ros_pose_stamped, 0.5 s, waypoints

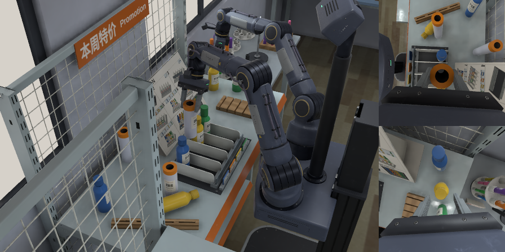R 595 -492 193, 18 8 -98, 38 -92 0, 58. L 482 37 276, 2 37 -93, 100 -5 0, 50. Base. Camera -113 1234 1278, 35 -69 -64, -90 -43 -2
right_pose: {position: {x: 0.5946, y: -0.4916, z: 0.1926}, orientation: {x: -0.976, y: -0.194, z: -0.097, w: 0.020}}
right_gripper: {position: 0.0582}
left_pose: {position: {x: 0.4822, y: 0.0374, z: 0.2756}, orientation: {x: -0.710, y: -0.678, z: -0.138, w: 0.131}}
left_gripper: {position: 0.0505}
base: {forward: 0.0000, left: 0.0000, turn_left: 0.000}

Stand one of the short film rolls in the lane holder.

right_pose: {position: {x: 0.5946, y: -0.4918, z: 0.1924}, orientation: {x: -0.976, y: -0.194, z: -0.097, w: 0.020}}
left_pose: {position: {x: 0.4824, y: 0.0343, z: 0.2240}, orientation: {x: -0.711, y: -0.678, z: -0.136, w: 0.129}}
left_gripper: {position: 0.0405}
base: {forward: 0.0000, left: 0.0001, turn_left: 0.000}
